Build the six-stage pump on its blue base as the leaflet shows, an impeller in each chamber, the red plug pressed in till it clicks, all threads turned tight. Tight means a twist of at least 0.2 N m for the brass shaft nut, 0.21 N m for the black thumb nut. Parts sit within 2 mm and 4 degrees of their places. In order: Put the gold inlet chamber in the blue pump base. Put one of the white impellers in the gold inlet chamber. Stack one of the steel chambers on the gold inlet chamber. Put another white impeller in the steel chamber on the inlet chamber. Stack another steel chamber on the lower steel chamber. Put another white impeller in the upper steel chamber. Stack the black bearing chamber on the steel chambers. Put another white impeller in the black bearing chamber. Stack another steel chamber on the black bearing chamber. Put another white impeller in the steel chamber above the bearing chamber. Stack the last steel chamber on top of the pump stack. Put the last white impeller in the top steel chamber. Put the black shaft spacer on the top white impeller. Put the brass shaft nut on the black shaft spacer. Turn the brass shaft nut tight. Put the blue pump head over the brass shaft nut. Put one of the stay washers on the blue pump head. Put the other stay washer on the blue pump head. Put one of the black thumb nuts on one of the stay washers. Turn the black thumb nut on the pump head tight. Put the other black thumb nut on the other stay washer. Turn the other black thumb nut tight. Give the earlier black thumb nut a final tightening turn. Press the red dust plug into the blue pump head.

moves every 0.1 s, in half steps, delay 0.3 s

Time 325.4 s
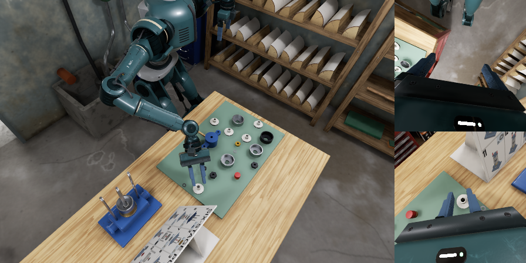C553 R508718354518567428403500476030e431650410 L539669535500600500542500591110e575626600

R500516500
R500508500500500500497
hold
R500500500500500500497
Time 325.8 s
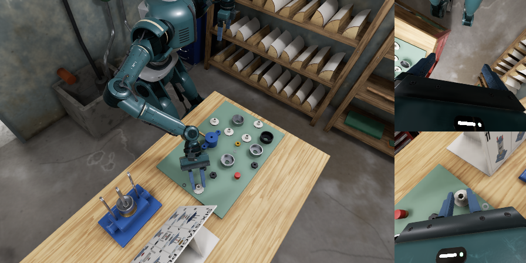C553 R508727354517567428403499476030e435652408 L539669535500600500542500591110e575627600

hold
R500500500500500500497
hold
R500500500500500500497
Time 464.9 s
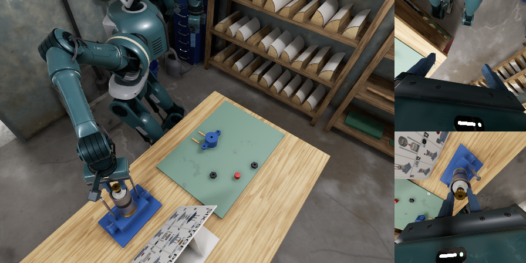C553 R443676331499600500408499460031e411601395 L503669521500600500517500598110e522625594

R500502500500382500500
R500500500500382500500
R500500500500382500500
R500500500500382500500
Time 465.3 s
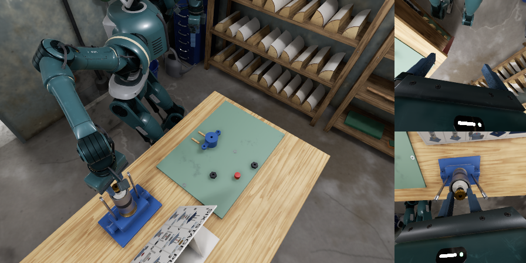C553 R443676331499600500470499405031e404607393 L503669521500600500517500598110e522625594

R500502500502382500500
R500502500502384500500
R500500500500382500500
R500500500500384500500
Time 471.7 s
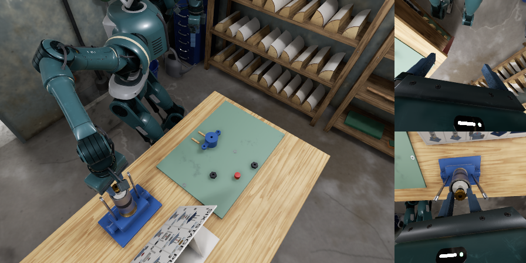C553 R443676331500600500460500408030e405606393 L503669521500600500517500598110e522625594

R500500500500384500500
R500502500500384500500
R500500500500382500500
R500500502500382500500
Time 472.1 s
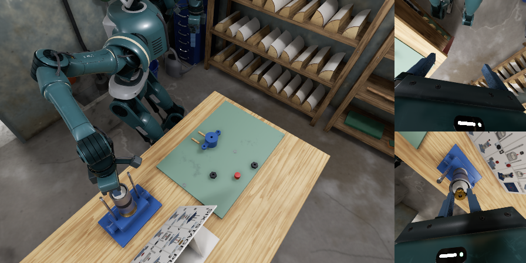C553 R443676331500600500544500410030e401612392 L503669521500600500517500598110e522625594

R500500500500382500500
R500500500500388500500
R500500500500410500500
R500500500500438500484
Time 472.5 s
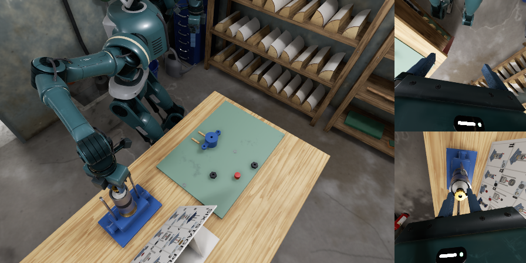C553 R443676331500600500597500476030e398617390 L503669521500600500517500598110e522625594

R500500500500488502500
R500500500500536502500
R500500500500578500500
R500500500500604500500
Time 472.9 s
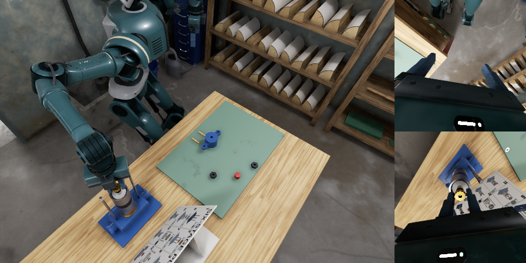C553 R443676331500600500595500532025e397620389 L503669521500600500517500598110e522625594

R500500500500616500500
R500500500500618500500
R500500500500618500500
R500500500500616500500
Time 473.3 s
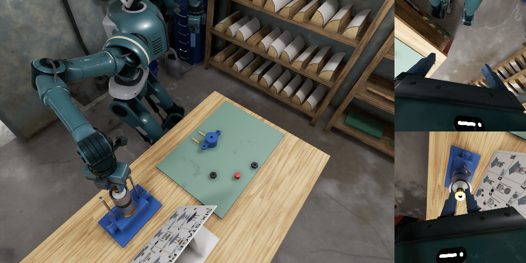C553 R443676331499600500596501473023e398618390 L503669521500600500517500598110e522625594

R500500500500618500500
R500500500500616500500
R500500500500616500500
R500500500500618500500
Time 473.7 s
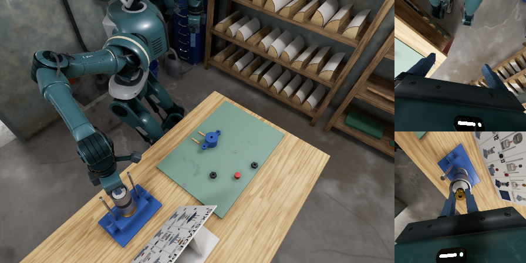C553 R443676331500600500531500405023e401611392 L503669521500600500517500598110e522625594

R500500500500618500500
R500500500500618500500
R500500500500618500500
R500500500500618500500
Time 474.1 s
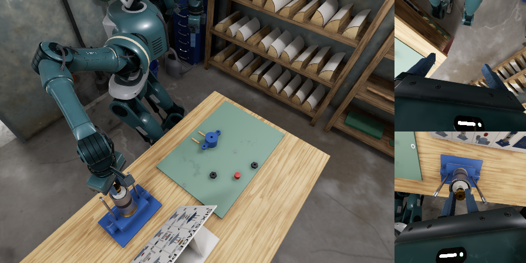C553 R443676331500600500448500414023e406605393 L503669521500600500517500598110e522625594

R500500500500618500500
R500500500500616500500
R500500500500616500500
R500500500500618500500
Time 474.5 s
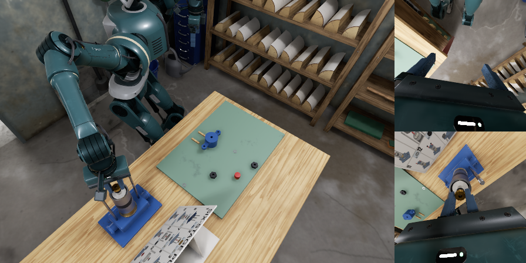C553 R443676331500600500403500474023e410601395 L503669521500600500517500598110e522625594

R500500500500618500500
R500500500500618500500
R500500500500616500500
R500500500500616500500
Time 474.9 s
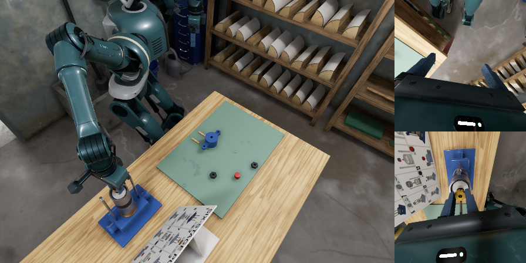C553 R443676331500600499424500565023e421594397 L503669521500600500517500598110e522625594

R500500500500618500500
R500500500500618500500
R500500500502616500500
R500500500502612500500
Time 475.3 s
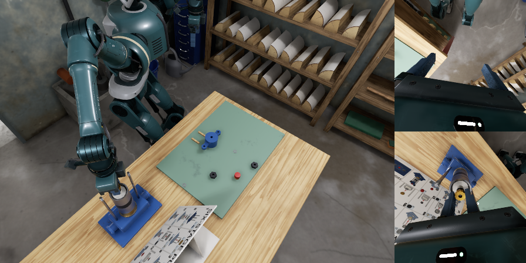C553 R443676331500600499501501600023e432591399 L503669521500600500517500598110e522625594

R500500500500590500500
R500500500500564500500
R500500500500534500500
hold
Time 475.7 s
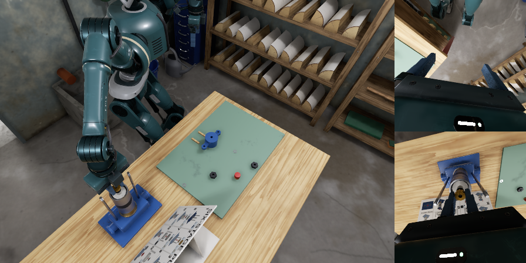C553 R443676331500600499571501571023e442591399 L503669521500600500517500598110e522625594

hold
R500500500500478500510
R500500500500452500508
R500500500500420500500
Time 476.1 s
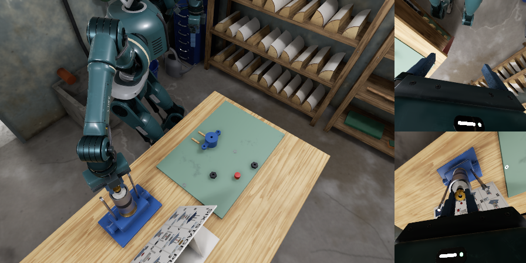C553 R444676331500600499581501559023e444591399 L503668521500600500517500598110e522625594

R500500500500396500500
R500500500500386500500
R500500500500384500500
R500502500500382500500
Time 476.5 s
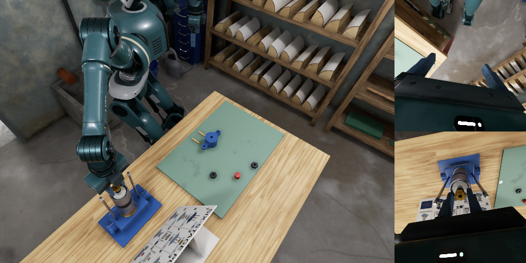C553 R444676331500600500539500592031e437590399 L503669521500600500517500598110e522625594

R500500500500382500500
R500500500500382500500
R500500500500384500500
R500502502500384500500
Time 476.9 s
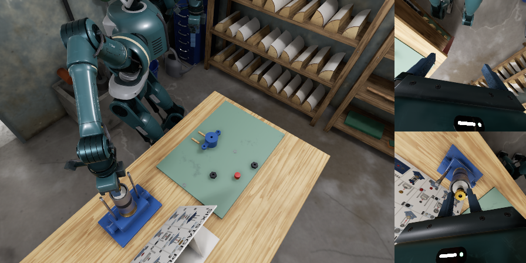C553 R443676331500600500465500594031e428592398 L503669521500600500517500598110e522625594

R500500500498384500500
R500500500500382500500
R500500500500382500500
R500500500500382500500
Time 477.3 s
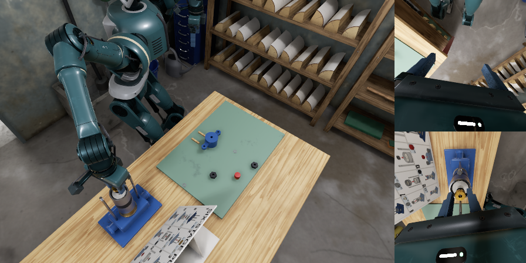C553 R443677331500600500403500524031e416597396 L503669521500600500517500598110e522625594

R500500500500384500500
R500500500500384500500
R500500500500382500500
R500502500500382500500
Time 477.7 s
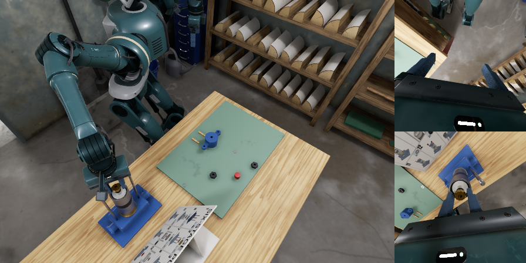C553 R443676331500600500419500442031e408603394 L503668521500600500517500598110e522625594

R500500500500384500500
R500500500500384500500
R500500500500382500500
R500500500500382500500
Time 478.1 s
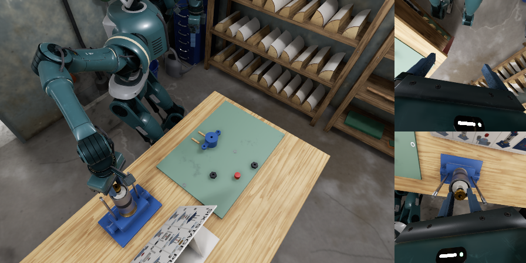C553 R443677331500600500491500400031e403609392 L503669521500600500517500598110e522625594

R500500500500382500500
R500500500500382500500
R500502502500382500500
R500502500500384500500
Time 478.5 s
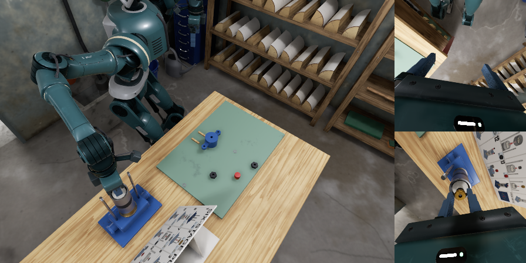C553 R443677331500600500570500429031e399615391 L503669521500600500517500598110e522625594

R500500500500388500500
R500500500500408500500
R500500500500438502483
R500500500500488502500
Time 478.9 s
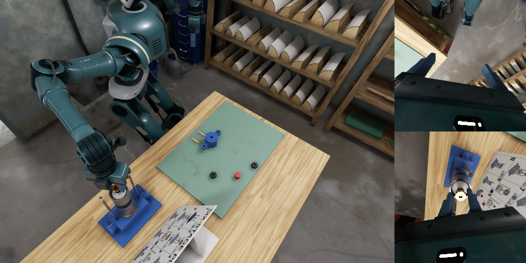C553 R443677331500600500600500496031e397618390 L503669521500600500517500598110e522625594

R500500500500534500500
R500500500500576500500
R500500500500604500500
R500500500500616500500
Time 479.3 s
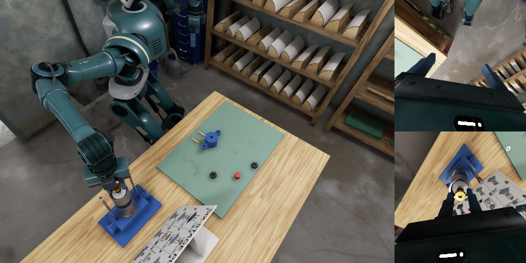C553 R443677331499600500598501520026e397620389 L503669521500600500517500598110e522625594

R500500500500616500500
R500500500500618500500
R500500500500618500500
R500500500500620500500
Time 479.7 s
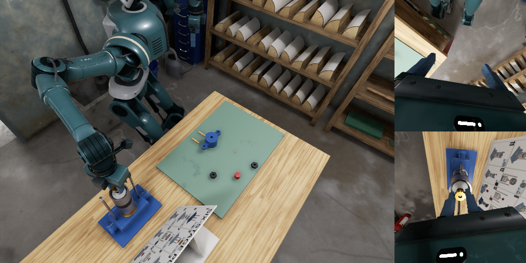C553 R443677331499600500582500443024e399615391 L503669521500600500517500598110e522625594

R498500500500618500500
R498500500500618500500
R500500500500616500500
R500500500500618500500
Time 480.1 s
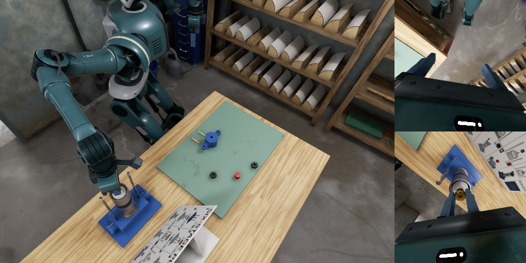C553 R444677331500600500521500402024e401611392 L503669521500600500517500598110e522625594

R500500502500616500500
R500500502500618500500
R500500502500618500500
R500500502500618500500
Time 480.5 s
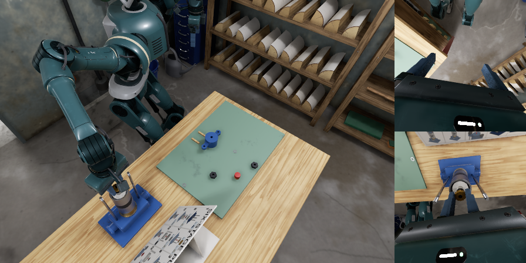C553 R443677331500600500431500427024e407604394 L503669521500600500517500598110e522625594

R500500502502618500500
R500500502502618500500
R500500502500616500500
R500500502500616500500
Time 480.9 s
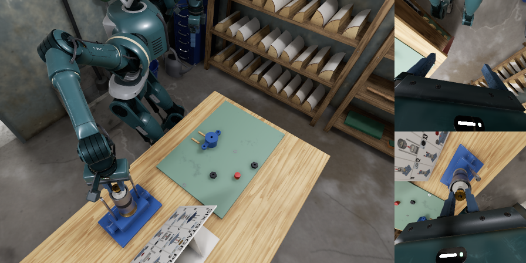C553 R443677331500600499400500495024e412599395 L503669521500600500517500598110e522625594

R500500502500618500500
R500500502500618500500
R500500502500618500500
R500500500500618500500
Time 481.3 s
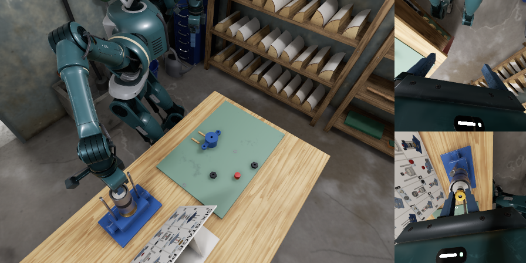C553 R443677331500600499439500579024e423593397 L503669521500600500517500598110e522625594

R500500500500618500500
R500500500500616500500
R500500500500610500500
R500500500500592500500
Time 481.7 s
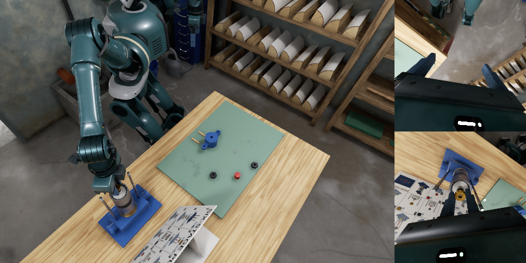C553 R443677331500600499522501597024e434591399 L503669521500600500517500598110e522625594

R500500500500566500500
R500500500500534500500
hold
hold
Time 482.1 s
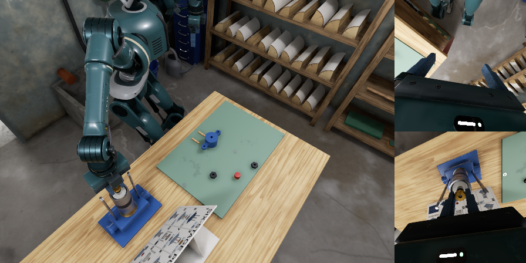C553 R443677331500600499575501566024e442591399 L503669521500600500517500598110e522625594

R500500500500480500510
R500498500500456500506
R500500500500428500500
R500500500500404500500
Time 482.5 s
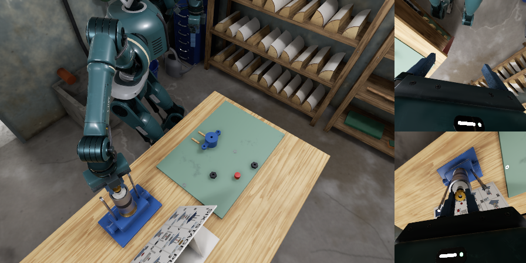C553 R443677331500600499578501563028e443591399 L503669521500600500517500598110e522625594

R500500500500394500500
R500500500500392500500
R500500500500390500500
R500500500500390502500
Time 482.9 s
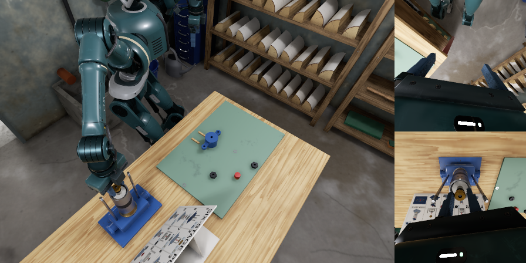C553 R443676331500600499525501597030e434591399 L503669521500600500517500598110e522625594

R500500500500390502500
R500500500500390500500
R500500500500390500500
R500500500500392500500
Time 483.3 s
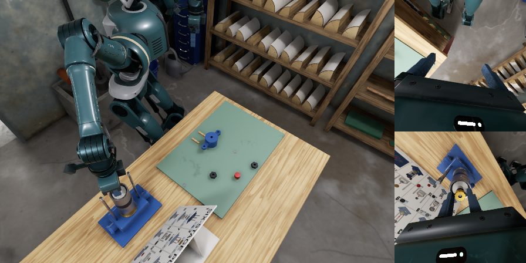C553 R443677331499600500447500585030e424593397 L503669521500600500517500598110e522625594

R500500500500392500500
R500500500500390500500
R500500500500390500500
R500502500500396500500
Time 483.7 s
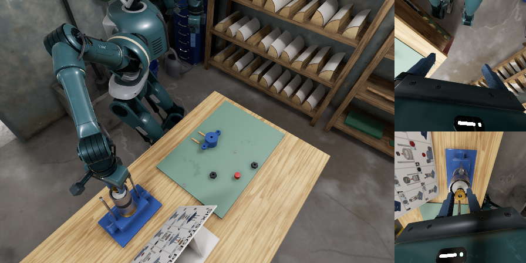C553 R443677331500600500402500520030e415597396 L503669521500600500517500598110e522625594

R500500500500416500500
R500500500500444500484
R500500500500488500500
R500500500500530500500
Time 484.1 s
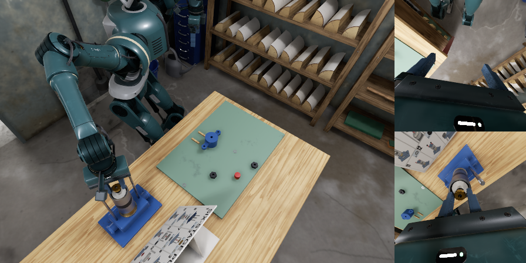C553 R443677331500600500414500450030e408602394 L503668521500600500517500598110e522625594

R500500500500568500500
R500500500500594500500
R500500500500606500500
R500500500500606500500
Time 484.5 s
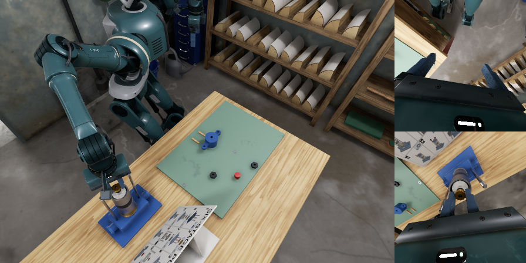C553 R443677331500600500407500462024e410601395 L503669521500600500517500598110e522625594

R500500500500608500500
R500500500500608500500
R500500500500608500500
R500500500500606500500
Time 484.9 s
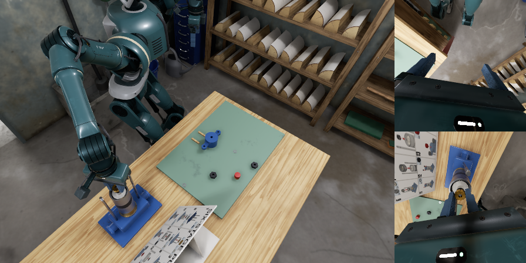C553 R443677331500600499408500539024e417596396 L503669521500600500517500598110e522625594

R498500500500608500500
R498500500500604500500
R500500500500580500500
R500500500500554500500
